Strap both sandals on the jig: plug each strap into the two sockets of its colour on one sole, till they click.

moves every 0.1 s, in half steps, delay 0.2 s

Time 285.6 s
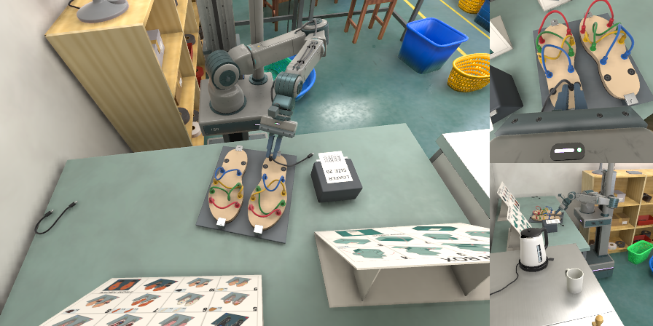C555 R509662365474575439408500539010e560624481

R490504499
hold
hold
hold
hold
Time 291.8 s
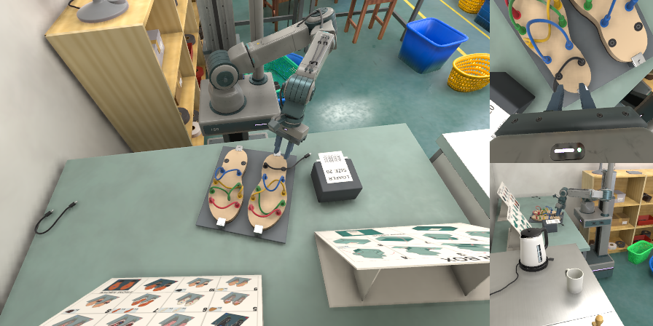C555 R520664369484597482425500566029e559607462

R543502507531532460500
R543502507529530458500
R539502508529530454504
R539508508525530454500e472466442
R532514506523530454500e476476443
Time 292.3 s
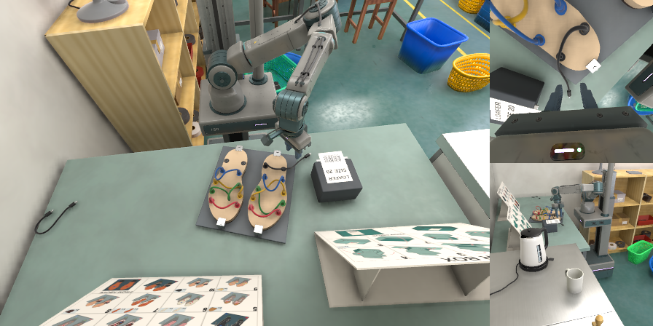C555 R530664371517598511445500584034e554594445

R524524504519530455500e478486443
R516526503515526459500e478488443
R510522503510520467500e479490453
R506514502507512480500e480484467
R502508502503506490500e485488483
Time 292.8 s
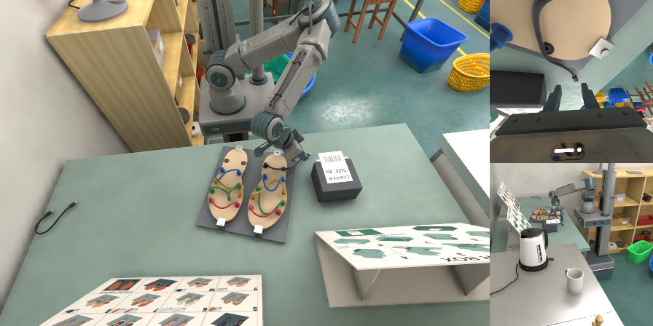C555 R538669372556581519468500595038e548588430

hold
hold
hold
hold
R500500500500500500492
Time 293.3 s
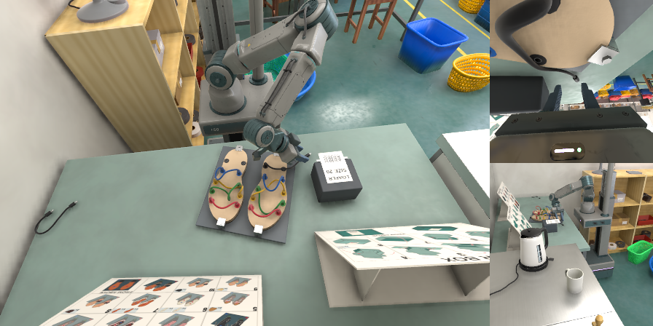C555 R539671373565574518474500596038e545586426

R502504504500494500500
R504506506500490500500
R504508506500488500500
R506506506500488498500
R506508506500486498500e497500488
R506508506502486498488e493494488
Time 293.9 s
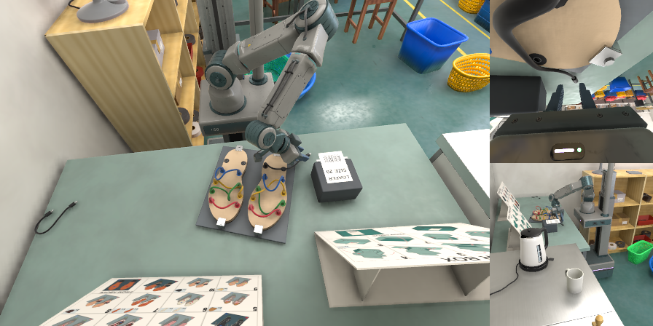C555 R539672374564574521469500595030e545586425

R504508506500488500500
R504506504500488500500
R504506506500488500500
R504508506502488498500
R506508506500488498500e497500492
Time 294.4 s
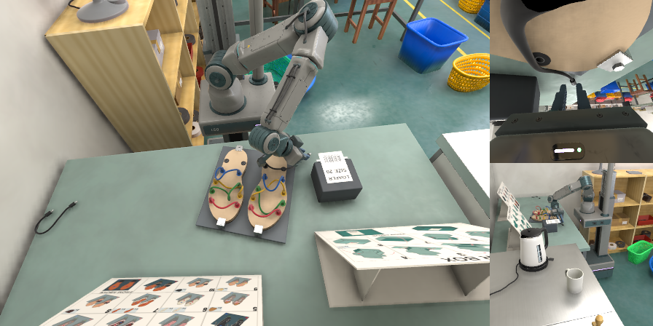C555 R541673375562574528458500591018e544586423

R506506506500486500500e491492493
R504506506500488500500
R504506506500490500500e489492491
R504508504500494500500
R504508502
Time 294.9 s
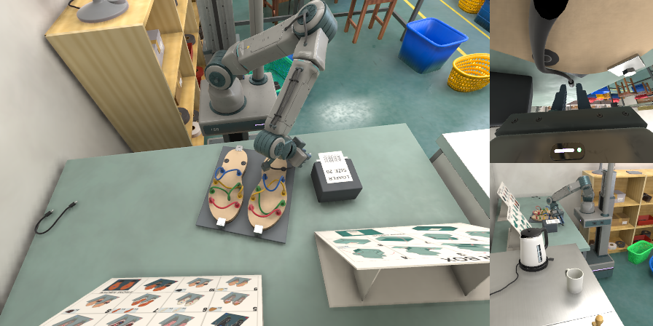C555 R542675376558573535448500586018e543586421

R502510502
R502510502
R500508502
R502508502
R500500500
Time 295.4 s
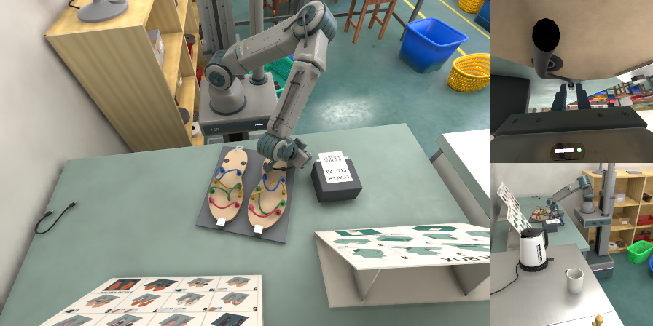C555 R543678377557573537446500584018e543586420

hold
hold
hold
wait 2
R500500500500500500482
hold
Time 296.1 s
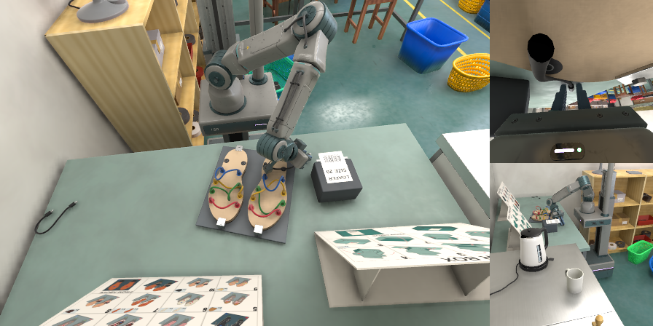C555 R543678377558573537446500584018e543586420

hold
hold
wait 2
R496492498
R490482497498498500500
R482472493494498506500
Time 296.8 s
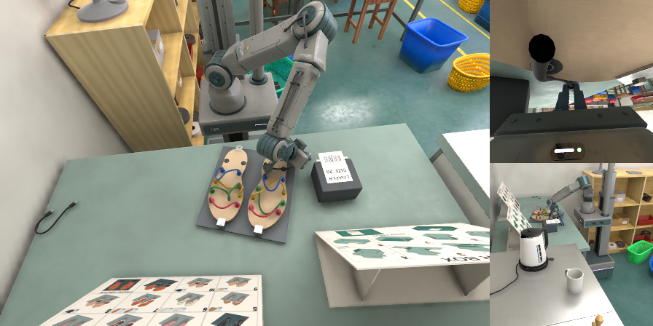C555 R543678377558573537446500584009e543586420

R477468489489496517500
R475472486482494529500e512486555
R475476484475492540500e523498573
R475482482469492546500e531508582
R475484480465490546500e534516586
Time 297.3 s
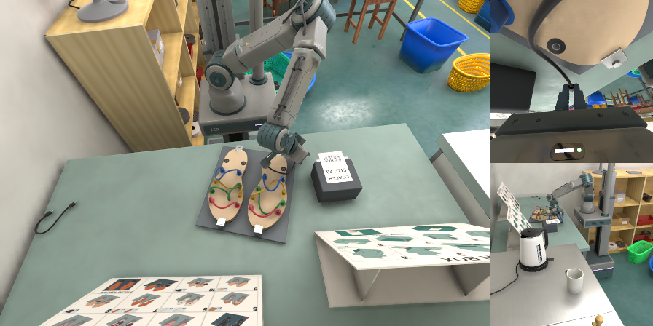C555 R538671374546583531444500583009e542582426

R475486480465490546500e536528586
R475486480465490546500e535540584
R475484480463492546500e535550584
R473484480463492544500e535560582
R473484480463490544500e533568578
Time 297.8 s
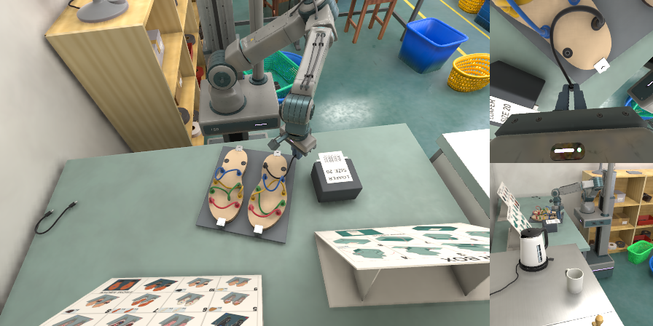C555 R532667369507600506437500578009e550587446

R473486480463490544500e531578574
R473486480461490543500e529590572
R473484480459492541500e523594571
R475484480459492541500e518602565
R477488481462492539500e512600557
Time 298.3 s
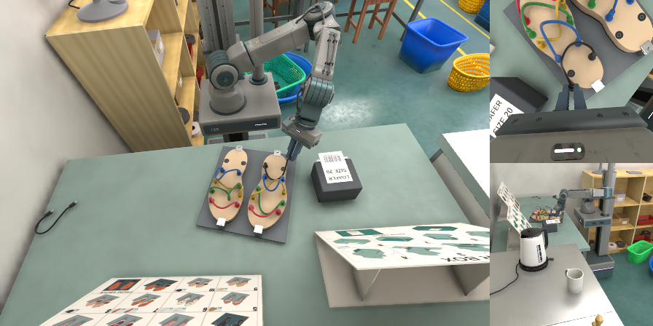C555 R525663364471592472431500572009e558605465

R481498485470492532500e507590542
R485510489477494522500e502572530
R490516495487498511500e501548516
R496516498494500504500
hold
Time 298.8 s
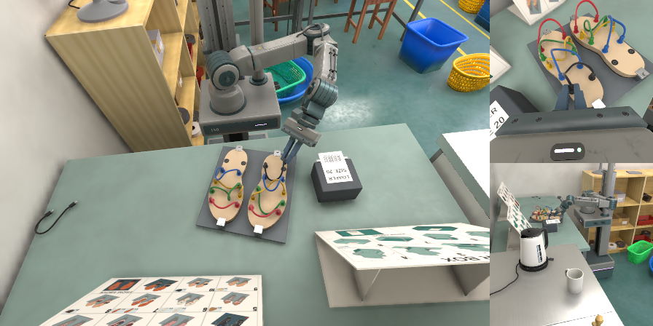C555 R521662361452570447427500568009e561627478

hold
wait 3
R500504498
R500508498
R500510496
R500510498
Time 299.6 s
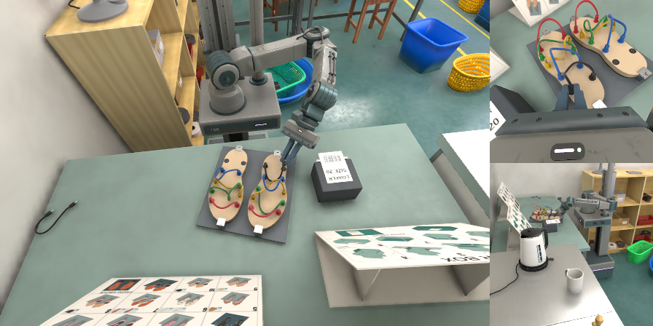C555 R520663361451569447427500568010e561630478

R500510498
R500512500
R500512500
R500512500
R500512500
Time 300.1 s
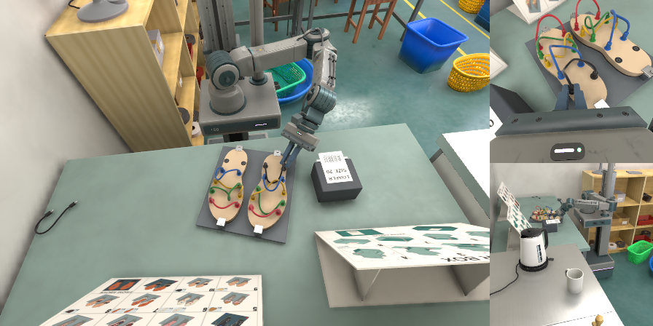C555 R520666360451569447427500568010e561631478

R498514500502500498500
R500516500
R500518500
R500520500502500500500
R500520500
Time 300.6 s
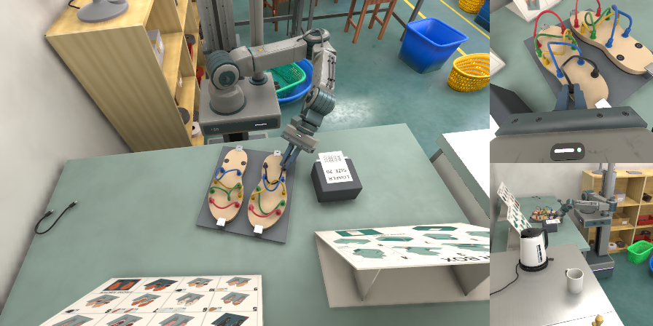C555 R520668360451569447427501568010e561632478

R500526500
R498530500
R498536500
R498540500e504510494
R502502498502500500500
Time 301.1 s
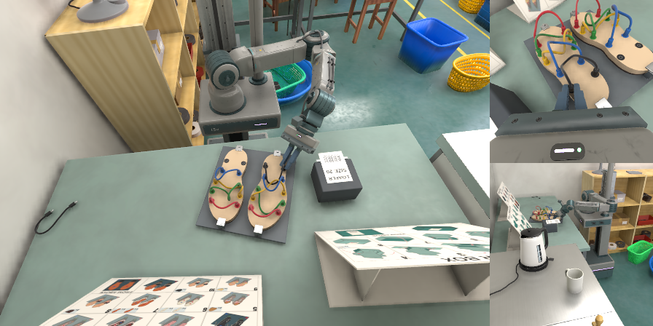C555 R520669360450567445426501568010e561634479

hold
hold
hold
hold
hold
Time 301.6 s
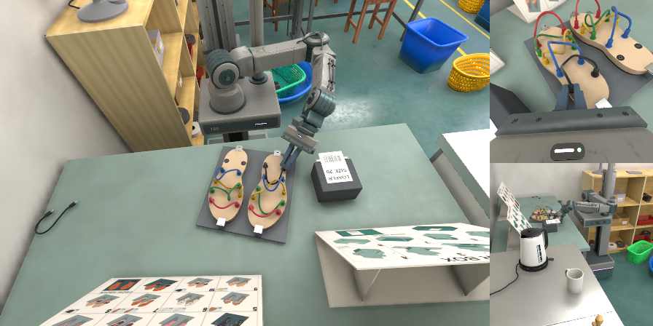C555 R521669360449566445427500568010e561636479

R500500500500500500500
hold
hold
hold
R500500500500500500512
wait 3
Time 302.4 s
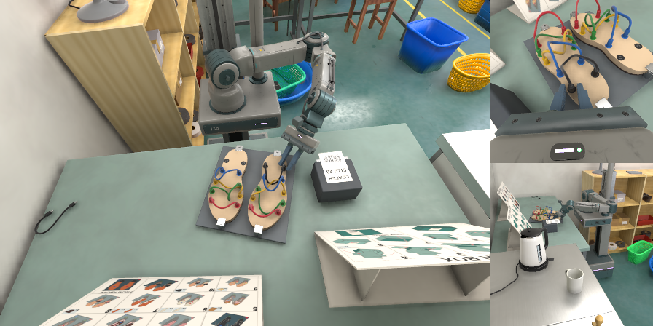C555 R521669360449566445427500568022e561636479

R500498500
R504492502500500498500
R507484510500500498503
R508468526502500498500
R506460536504500498500
R504472528e488440529
Re487418515
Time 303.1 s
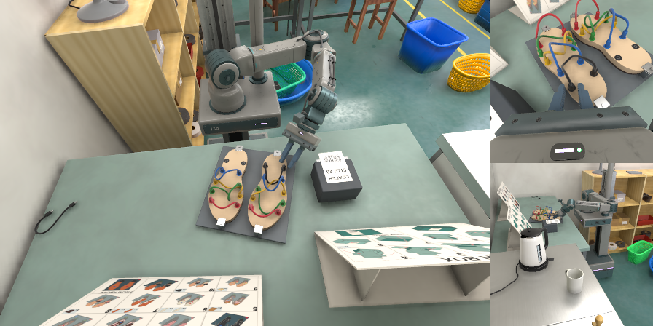C555 R522666362450567445427500568025e561633481

Re486408503
R500500500e484412499
R502498500500500498500e482416495
Re479420491
Re479424487
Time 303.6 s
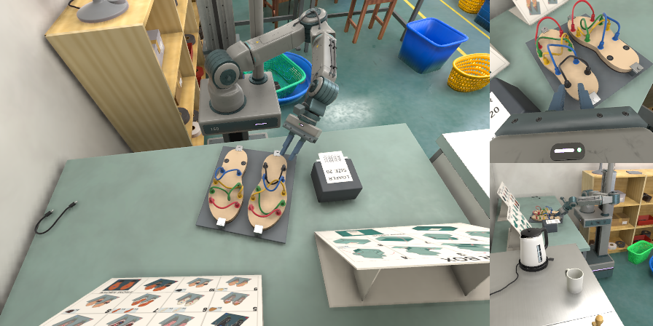C555 R522662365450568446427500568025e557615484

Re477428485
R500500502e477434483
Re475438482
Re475440480
R500500500e474444478
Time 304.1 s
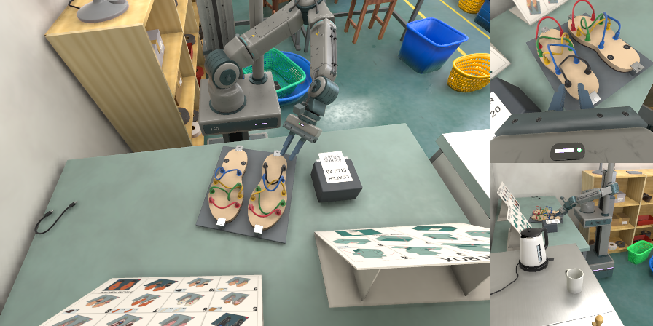C555 R522662365451569446427501568025e552596481

Re474446478
R500494506500500500506e469444480
R492478537504500496500e446430507
R486462565509500491500e424422535
R486466557e427428521
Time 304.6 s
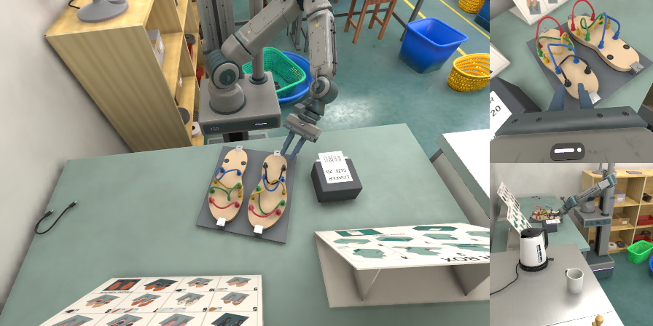C555 R522662366451569446427500568025e545582475

R494486524e445440486
Re459448461
R500500500e459450455
Re457452453
R500500500500500498500e455456449
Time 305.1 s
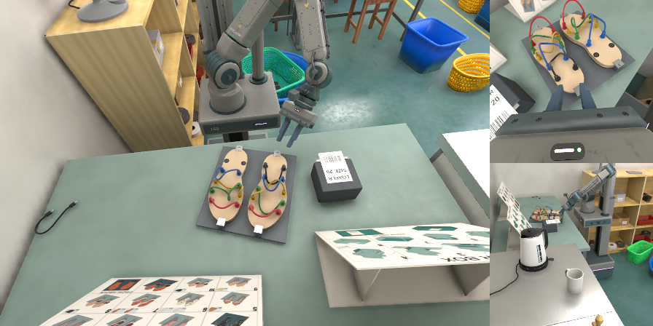C555 R520657375453573449427500568031e530565476

R498498502500500498507e453458449
R492482527506502496500e428450467
R483466553511502489500e391440485
R465464550513502487500e375440482
R447474519515500485500e377448460
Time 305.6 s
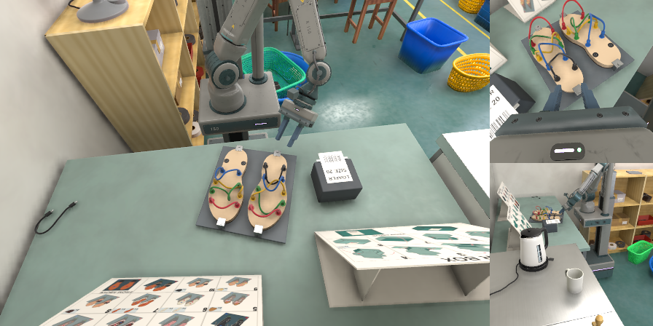C555 R520656376454574450427500568038e517554464

R425488481515502487500e386460439
R405494458515502487503
R397500453513502489500
R403500458511502489500e342494410
R407500464509502491500e347508430
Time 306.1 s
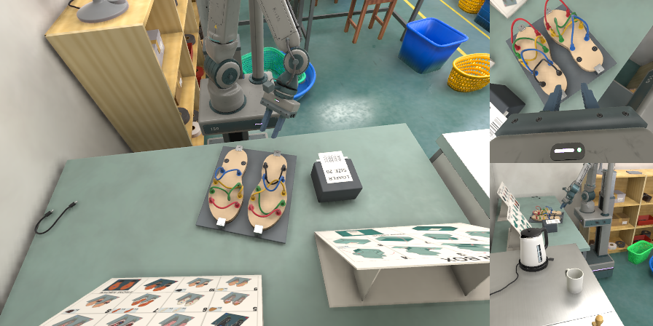C555 R505650379463584461428501569041e486541453

R392496465509502489500e339522456
R365498465511500489500e337532487
R342500470511502487500
R336500480513502487500e350552542
R341500496513502487500e359560557
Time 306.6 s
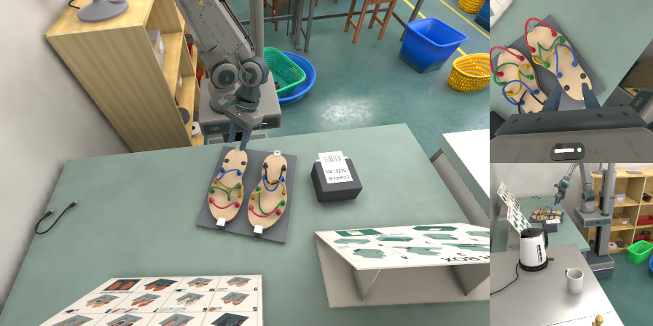C555 R478651370472591470428500570041e445544438

R346500510513502487500e376564568
R357500521513502487500e400562571
R369500527513500487500e420560567
R379500524515500487500e438556556
R385500519515502487500e449552541
